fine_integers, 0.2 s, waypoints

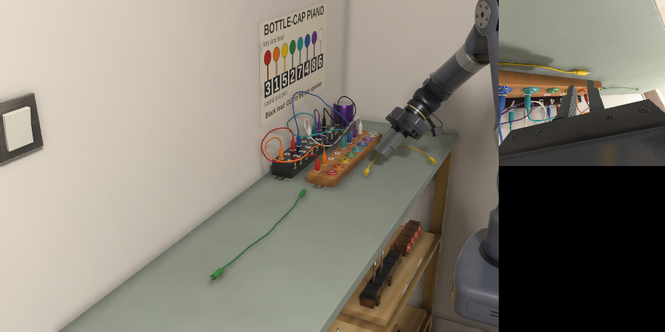R 438 -220 882, 46 55 -70, -76 65 0, 21. Base. Camera 30 1211 1467, 46 -80 -40, -87 -49 -2
43775,-22025,88168,-9978,21646,4221,2075,0,0,0

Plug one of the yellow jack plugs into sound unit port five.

44125,-22079,88246,-11027,21283,4651,2075,17,-17,4
